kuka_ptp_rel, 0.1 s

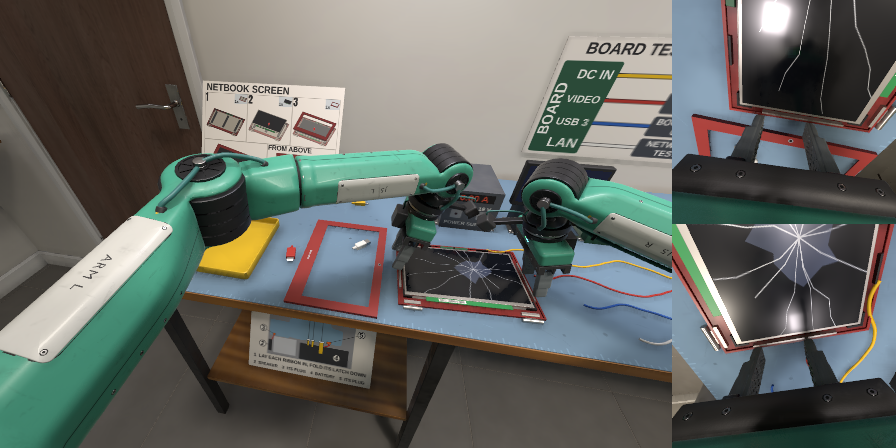R joints 81 62 -77 112 -101 108 -36, 528 -382 877, -3 -24 -97, 99 -13 0, 47. L joints 95 -9 -95 65 -88 99 -24, 595 -130 877, 3 24 -97, -99 12 0, 47. Torso joints 508. Base. Head 0 38. Camera 141 -2 1312, 79 1 -61, 1 -100 0

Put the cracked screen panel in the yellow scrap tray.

R: PTP_REL {A1 1.01, A2 0.01, A3 -1.10, A4 0.07, A5 0.43, A6 -0.33, A7 0.22}
L: PTP_REL {A1 0.09, A2 -0.14, A3 0.07, A4 -0.11, A5 0.08, A6 0.09, A7 0.02}
SET_torso({t1 -3.9})
